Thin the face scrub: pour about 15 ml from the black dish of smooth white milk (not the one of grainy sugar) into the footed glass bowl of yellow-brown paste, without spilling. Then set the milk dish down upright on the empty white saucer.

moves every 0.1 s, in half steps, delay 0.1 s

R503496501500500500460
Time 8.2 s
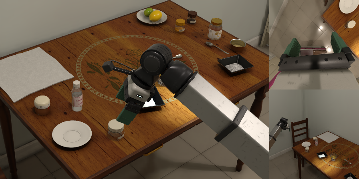C537 R506705495457590496496502600094e547673487

R507504512502500499460
R516514528506500498460
R526528547511498495460
R535538563517498493466
R544548579522498491500
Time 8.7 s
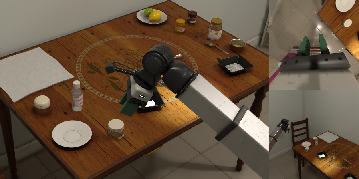C537 R509710502459591501495497600020e548675489

R549554590530498489500
R550558598534496488500
R550558598535496485500
R550560598537498484500
R548560599539498484500
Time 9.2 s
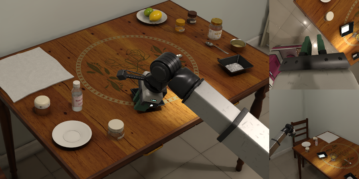C537 R520724525468592524490472595020e555688500

R546560598539496486500
R544560599538496486500
R543562597535496485500
R541562598533498486500
R536564596528498488500
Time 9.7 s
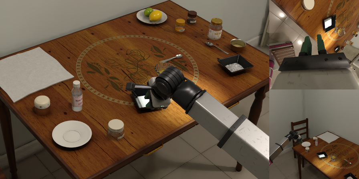C537 R531741550478583551482445581020e560705509

R533566595523498493500
R531568593516500496500
R528572592
R522574588
R517574586
